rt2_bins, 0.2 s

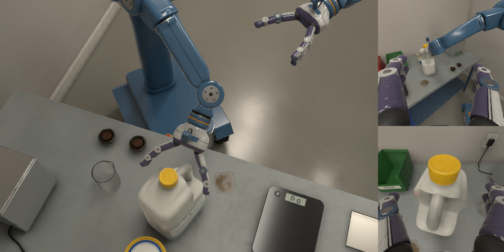R 782 -225 1099, 53 -69 -49, -76 -65 10, 126, tips 0 -89 137, 12 88 138, -12 88 138. L 612 156 1260, 13 -98 -17, -99 -13 -4, 126, tips 0 75 145, 12 -74 147, -12 -74 147. Camera 1166 -308 2036, -47 17 -87, 41 91 -5

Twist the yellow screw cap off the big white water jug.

0 128 130 106 110 113 115 0 128 128 128 128 128 128 128 128 128 128 128 128 128 128 128 0 128 128 128 128 128 128 128 128 128
